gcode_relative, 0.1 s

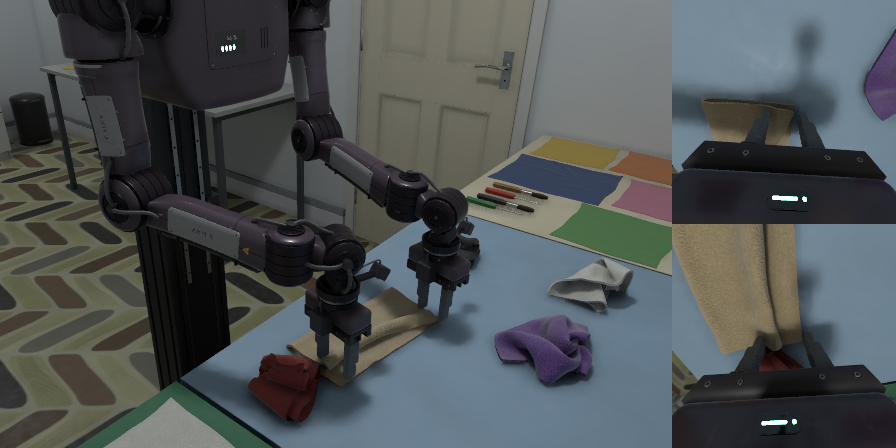R 428 -109 815, 0 0 -100, 98 -20 0, 56. L 482 130 813, 0 0 -100, 98 -19 0, 40. Base. Camera 853 -688 1425, -53 72 -45, 80 60 2

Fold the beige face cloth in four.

T1 G91 G1 X-1.7 Y-0.2 Z8.2
T2 G91 G1 X-1.0 Y0.0 Z9.3
